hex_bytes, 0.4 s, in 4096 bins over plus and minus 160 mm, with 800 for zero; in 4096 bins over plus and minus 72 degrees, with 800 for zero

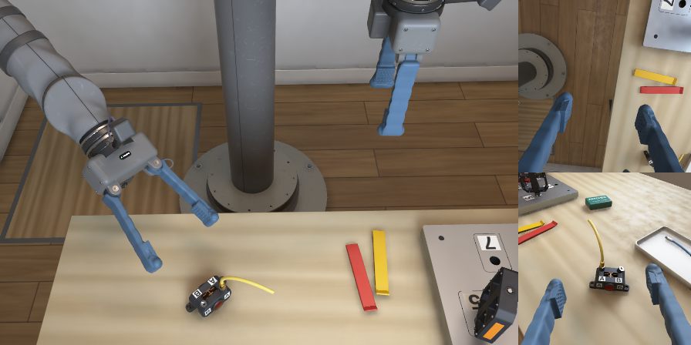R -122 610 365, 62 48 -62, -61 -20 -77, 100. L 171 477 504, 0 100 0, -3 0 -100, 80. Camera 698, -1 78 62, 100 2 0

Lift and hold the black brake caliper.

77D8029047F76DF9163197F87FF8007F480487F5B2
